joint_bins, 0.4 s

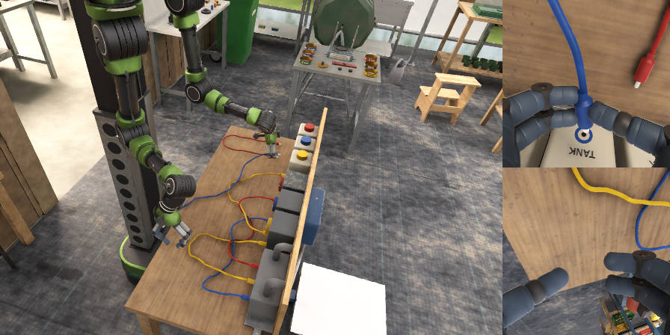R joints 36 -15 113 -27 -109 -36, 300 -454 939, 26 -28 -92, 96 3 26, 30, tips 0 -24 130, 12 23 131, -12 24 131. L joints -13 3 87 -38 -91 -67, 515 190 893, 23 -4 -97, -8 100 -6, 6, tips 0 10 125, 12 -13 130, -12 -13 131. Torso joints 784. Base. Camera 650 -1029 1895, -14 73 -67, 96 26 8

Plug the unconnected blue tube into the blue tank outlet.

128 128 128 128 128 128 61 128 128 128 128 128 128 128 128 128 134 140 100 121 160 116 0 128 128 128 128 128 128 128 128 128 128 128 128 128
